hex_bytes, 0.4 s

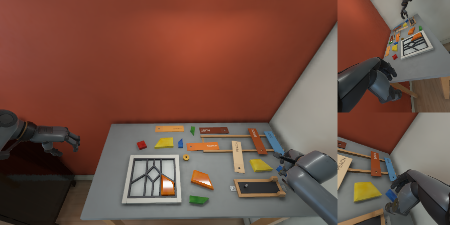R 475 613 300, -1 100 0, 64 1 77, 41, tips 17 18 124, 26 76 125, 6 76 125, -13 40 67. L -397 531 331, 1 100 1, -88 1 -47, 37, tips 17 -20 124, 26 -74 125, 6 -74 125, -13 -40 67. Base. Camera 683, 0 70 71, 100 0 0

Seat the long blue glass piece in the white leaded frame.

6DD95A8BD8007F3A1993A8008008008008008008008008008008008008008008008008008009CA800800800800800800800800800800800800800800800
